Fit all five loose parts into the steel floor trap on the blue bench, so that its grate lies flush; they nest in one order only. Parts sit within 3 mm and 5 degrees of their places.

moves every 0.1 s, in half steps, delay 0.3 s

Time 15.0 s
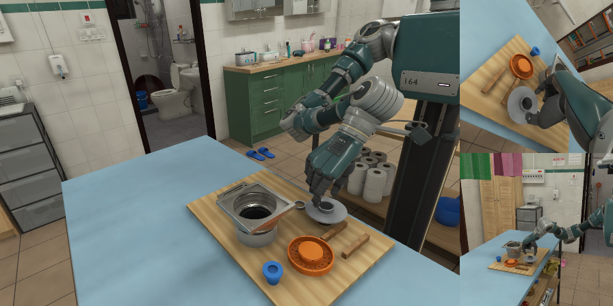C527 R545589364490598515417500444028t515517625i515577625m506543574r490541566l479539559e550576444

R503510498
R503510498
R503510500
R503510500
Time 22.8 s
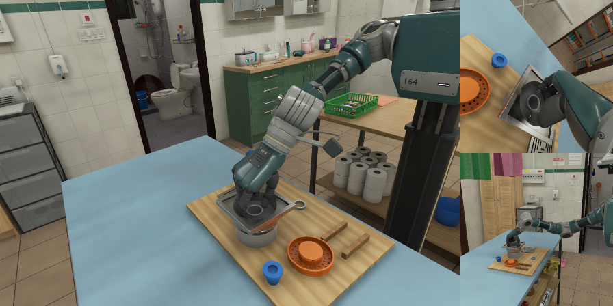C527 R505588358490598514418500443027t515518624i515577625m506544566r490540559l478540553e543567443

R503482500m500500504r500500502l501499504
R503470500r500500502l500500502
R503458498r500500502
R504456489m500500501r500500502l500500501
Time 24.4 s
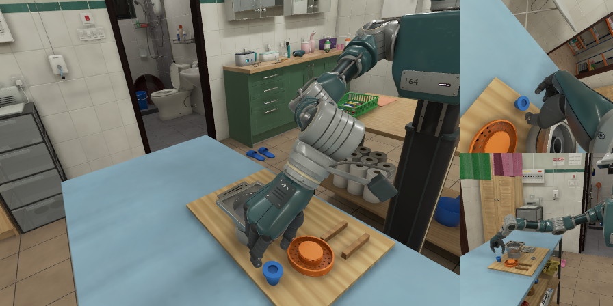C527 R510590327490598515417500444028t515517624i515577625m506544574r490540566l479539559e551553416

R503500500
hold
hold
R504506502
R504514502503500500500e502498496
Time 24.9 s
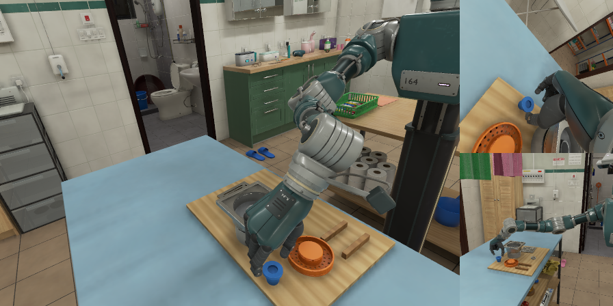C527 R510592327490599514417500444028t515517624i515577625m506544574r490540566l479539559e551553417

R504518502e499494498
R504516502e497494500
R501514502e500496503
R503512500e500496497
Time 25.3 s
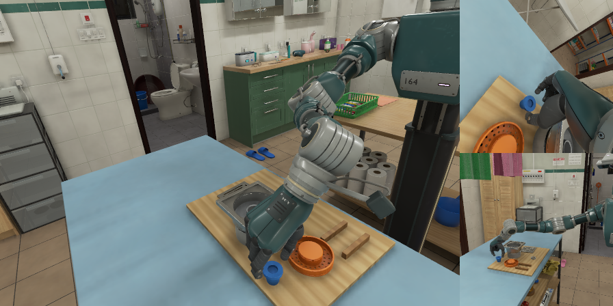C527 R510595327490598515417500444028t515517624i515577625m506544574r490540566l479539559e551553417

Re500496497
hold
hold
hold
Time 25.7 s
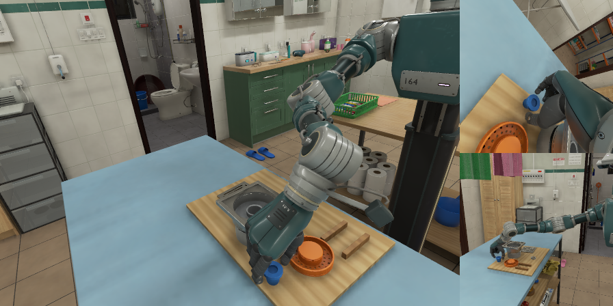C527 R510597327490598515417500444028t515517624i515577625m506544574r490540566l479539559e550552417

Rt500505500i500495500
hold
Rt500505500i500495500
Rt500504500i500495500
Rt500504500
Rt500504500i500495500
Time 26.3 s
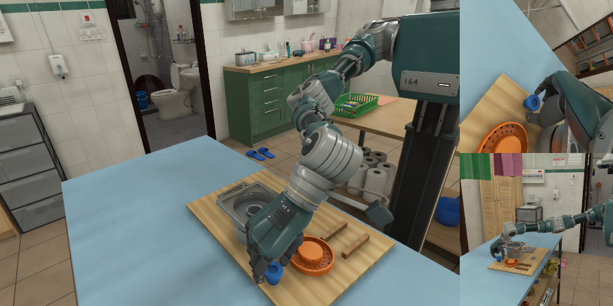C527 R510597327490598515417500444023t515521625i515573625m506544574r490540566l479539559e550552417

Rt500502499i500498499
Rt501506499i501494499m500500498r500500498l500501498
Rt500508498i501492498m500500497r500500497l501500497
Rm500500497l501501497
R503492500t500509498i500492498m500500497r500500497l501501497
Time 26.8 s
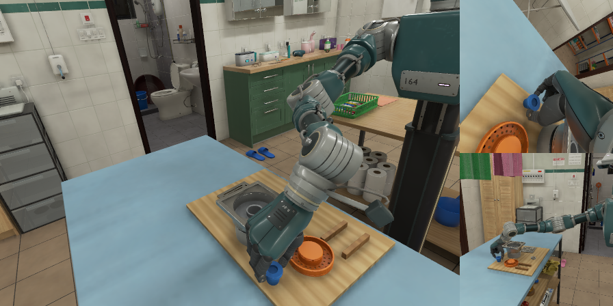C527 R510597327490598515417500444019t515523625i515570625m506544574r490540566l479539559e550552417

R503480500m500500497r500500497
R501460502m500500497l500500498
R502440506m500500497r500500497l500500498
R499422518
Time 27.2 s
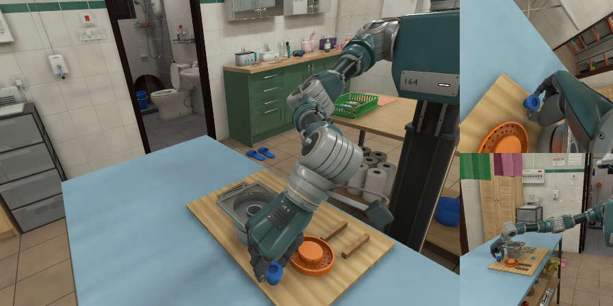C527 R510596327490598515417500444018t515524624i515570625m506544570r490540562l479540556e550552417

R496414538i502491499m500500497r500501497l500501498
R492418559
R489432578m500500497l500501498e455484566
R487456592r500501499
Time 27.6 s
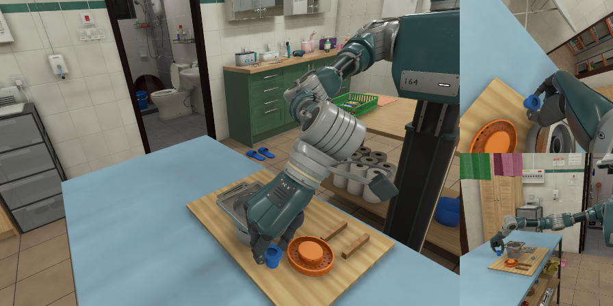C527 R510583330490598515417500444017t515524624i514570625m506544567r490540559l479540553e545547421

R486480595
R490504580m500501499
R496524555m500501499r499501499
R500536530
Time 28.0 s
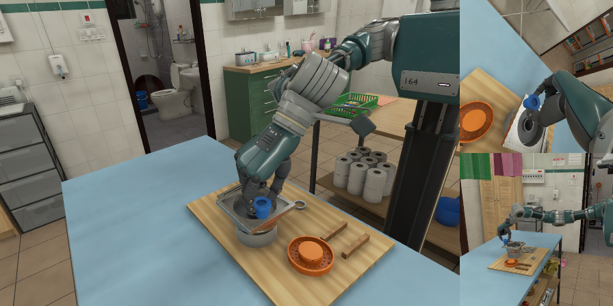C527 R507570347490598514417499444017t515524624i515570626m506544564r490541557l478541551e536547437

R501540512
R503530500
hold
R504502499
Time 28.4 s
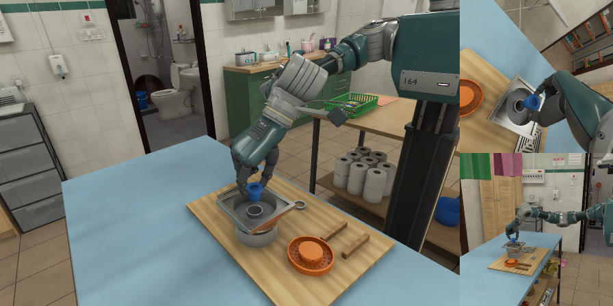C527 R505576358490598515417500444018t515524624i515570626m506545563r490542556l478541551e535552445

hold
hold
R503500500
R503504500
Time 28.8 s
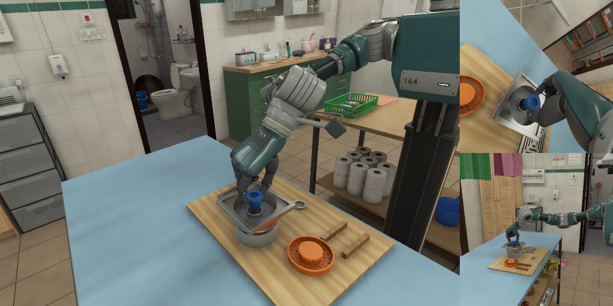C527 R505579358490598515417500444018t515524624i515570626m506545563r490542556l478541551e535553445

R503508500
R503510500
R503510500
R503510500
R503510500
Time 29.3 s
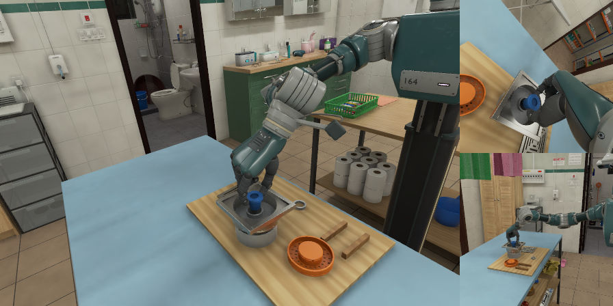C527 R505580358490598515417500444018t515524624i515570626m506545563r490542556l478541551e536553446

R503508500
R503508500
R503510500
R504510499t501508499
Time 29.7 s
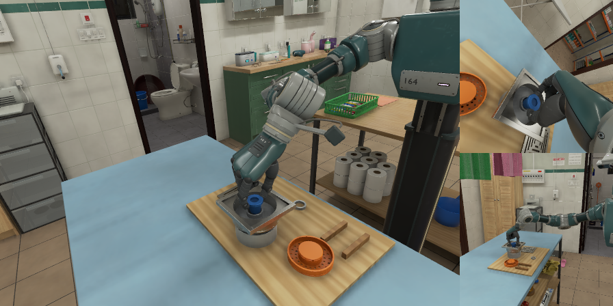C527 R505583358490598515417500444018t515524624i515570626m506545563r490542556l478541551e536554446

R503510498
R503510498
R503510500
R503508500
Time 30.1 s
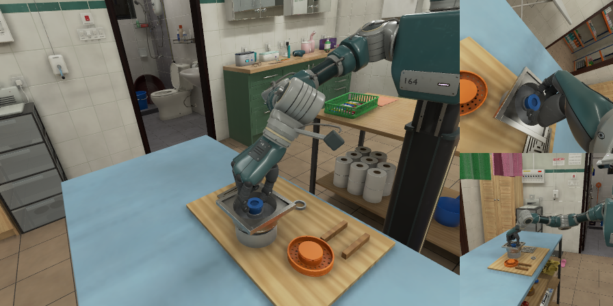C527 R505585358490598515417500444018t515524624i515570626m506545563r490542556l478541551e536556446

R503508500
R503506500
R503504500
hold
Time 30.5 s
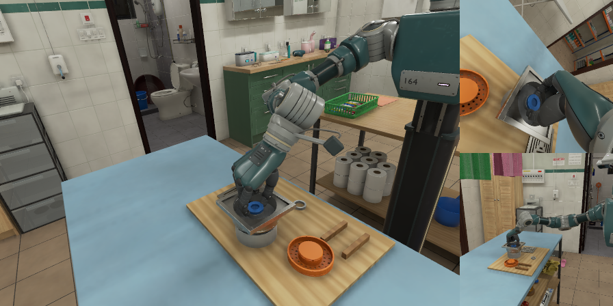C527 R505587358490598515417500444018t515524625i515569626m506545563r490542556l478541551e537557447

R503500500
hold
hold
hold
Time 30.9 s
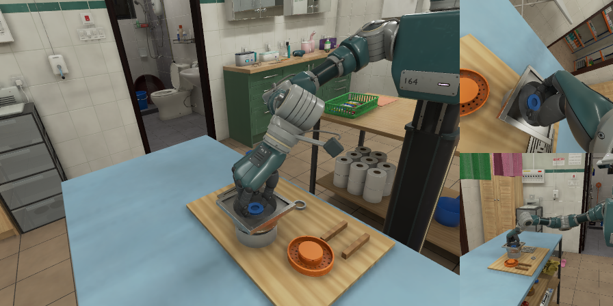C527 R505587358490598515417500444018t515524625i515569626m506545563r490542556l478541551e537557447

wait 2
Rt501507498i500492498
Rt500503499i500497499
Rt500499500i500501500
hold
Rt500498500i500502500
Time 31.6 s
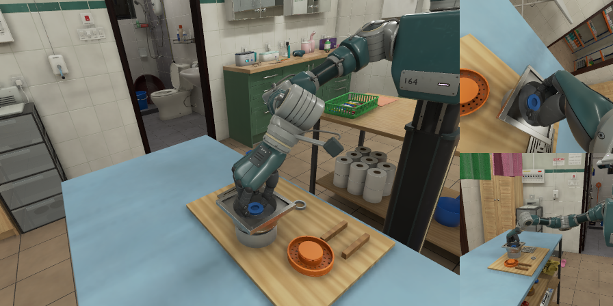C527 R505587358490598515417500444018t515524624i515569625m506545563r490542556l478541551e537557447

Rt500498500i500502500
Rt500496500i500504500
Rt500491500i500509500m500499505r500500503l500500503
Rm500499506r500499504l500499503
Ri500505500m500500506r500498507l501498506
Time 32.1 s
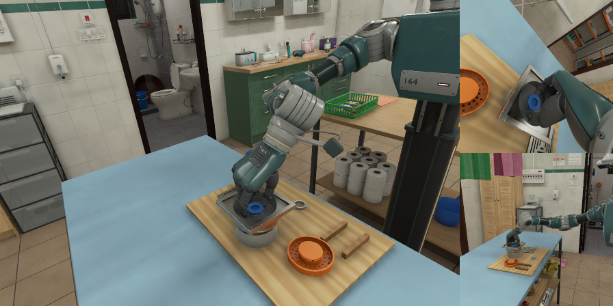C527 R505588358490598515417500444023t515521624i515573625m506545563r490542556l478541551e537557447

Rt500498500m500500506r500500504
Rm500500505r500500504l500500503
Rm500499504r500500502l500500502
R503488498r500500502l500500502
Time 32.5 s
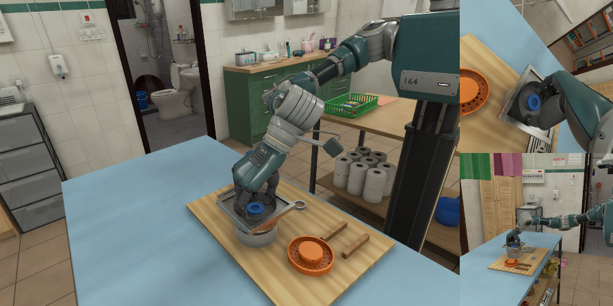C527 R505588358490598515417500444033t515514624i515580626m506544570r490541562l479539557e537557447

R503476498m500500501r500500502
R504464499r500499501
R506458498r500499501
R519464488
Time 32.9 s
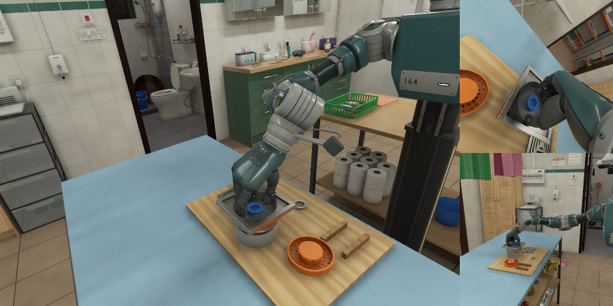C527 R505585358490598515417500444034t515513624i515580626m506543574r490541565l478539559e536556446

R534478475
R550494460
R563510450500500500500
R572526446
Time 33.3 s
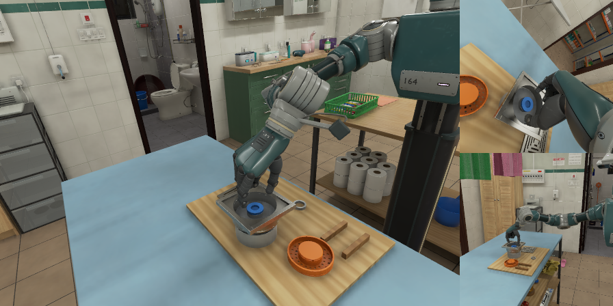C527 R509578355490598515417500444034t515513624i515580626m506544574r490540566l478539559e536553443

R572536446e528514451
R561544454e527514460
R548548464
R532546479
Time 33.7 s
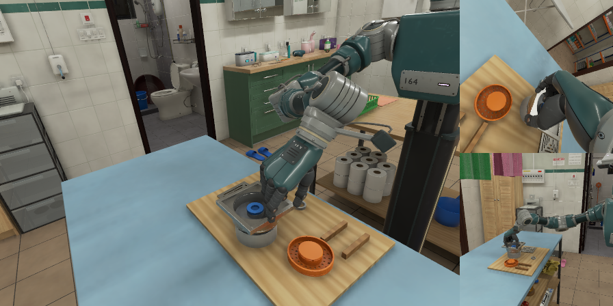C527 R523583344490598515417500444034t515513624i515580626m506544574r490540566l478539559e542556432

R517538490
R508524497
R503510500
hold
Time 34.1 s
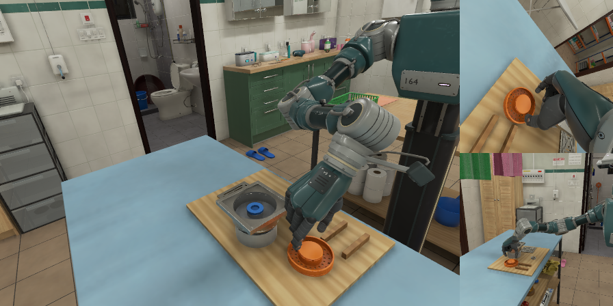C527 R529593339490598515417500444034t515513624i515580626m506544574r490540566l478539559e546560428

hold
R503506500497500500500
R503514500
R503518500
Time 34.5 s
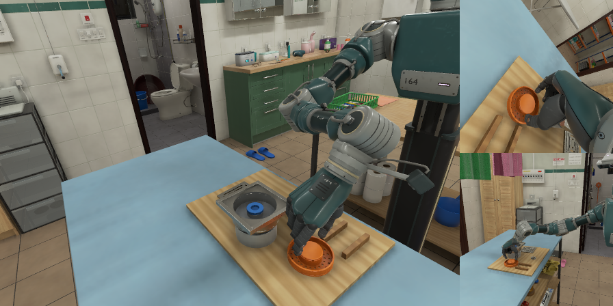C527 R529594339490598515417500444034t515513624i515580626m506544574r490540566l478539559e547560428

R502518499
R504516499
R504512499
R503506500
